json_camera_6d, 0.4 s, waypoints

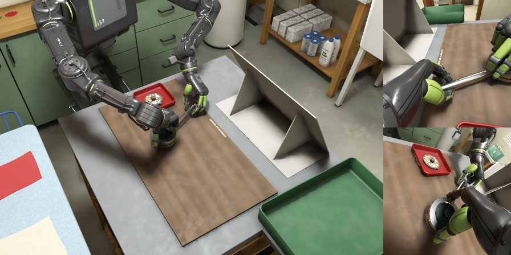R -101 19 1278, 0 68 74, 36 -69 63, 96, tips 15 -12 123, 24 105 125, 6 106 125, -10 40 66, -21 39 60. L -4 -68 1389, -29 89 35, -82 -42 39, 17, tips 15 -32 124, 24 -63 125, 7 -64 125, -10 -43 56, -22 -42 51. Base. Camera 1001, 0 -68 -73
{"right": {"position": [-0.101, 0.019, 1.278], "rotation": [-0.935, -0.262, 0.240, 0.355, -0.688, 0.633], "gripper": 0.096, "thumb": [0.015, -0.012, 0.123], "index": [0.024, 0.105, 0.125], "middle": [0.006, 0.106, 0.125], "ring": [-0.010, 0.040, 0.066], "little": [-0.021, 0.039, 0.060]}, "left": {"position": [-0.004, -0.068, 1.389], "rotation": [-0.496, 0.179, -0.850, -0.820, -0.419, 0.390], "gripper": 0.017, "thumb": [0.015, -0.032, 0.124], "index": [0.024, -0.063, 0.125], "middle": [0.007, -0.064, 0.125], "ring": [-0.010, -0.043, 0.056], "little": [-0.022, -0.042, 0.051]}, "base": [0.000, 0.000, 0.000]}

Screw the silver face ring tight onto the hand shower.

{"right": {"position": [-0.100, 0.019, 1.279], "rotation": [-0.865, -0.370, 0.339, 0.502, -0.634, 0.589], "gripper": 0.073, "thumb": [0.015, 0.001, 0.126], "index": [0.024, 0.096, 0.126], "middle": [0.006, 0.096, 0.125], "ring": [-0.010, 0.041, 0.066], "little": [-0.021, 0.039, 0.060]}, "left": {"position": [-0.005, -0.067, 1.391], "rotation": [-0.498, 0.180, -0.848, -0.818, -0.422, 0.391], "gripper": 0.002, "thumb": [0.016, -0.060, 0.112], "index": [0.021, -0.045, 0.118], "middle": [0.005, -0.051, 0.120], "ring": [-0.010, -0.043, 0.055], "little": [-0.022, -0.042, 0.051]}, "base": [0.000, 0.000, 0.000]}
